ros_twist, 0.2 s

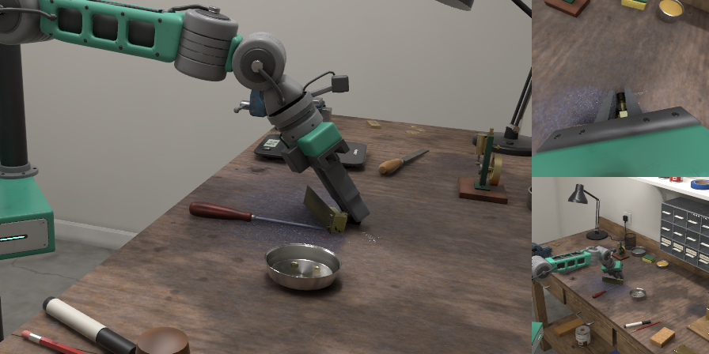R 545 550 24, 29 51 -81, 96 -18 22, 20. Camera 1207 6 338, -82 48 -31, 49 87 6

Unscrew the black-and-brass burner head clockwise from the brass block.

twist: {linear: {x: 0.009, y: -0.002, z: 0.002}, angular: {x: 0.16, y: 0.70, z: -0.11}}
gripper: {position: 0.031}
